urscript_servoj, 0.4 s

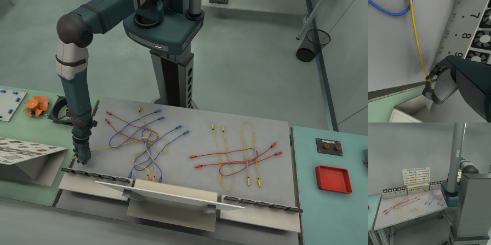R joints 2 74 81 -16 -82, 713 -58 48, 44 -61 -66, 51 77 -39, 2, tips 17 34 107, 19 56 108, 6 45 63. Torso joints 867. Base. Camera 683 533 943, -38 -22 -90, -48 88 -1
servoj([0.0410, 1.2966, 1.4187, -0.2844, -1.4367])
rq_move(251)
set_thumb([0.017, 0.034, 0.107])
set_index([0.019, 0.056, 0.108])
set_middle([0.006, 0.045, 0.063])
set_torso([0.867])
set_base([0.000, 0.000, 0.0000])

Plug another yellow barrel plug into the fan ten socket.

servoj([-0.0032, 1.2879, 1.3287, 0.0542, -1.9460])
rq_move(255)
set_thumb([0.020, 0.049, 0.098])
set_index([0.022, 0.043, 0.099])
set_middle([0.006, 0.045, 0.062])
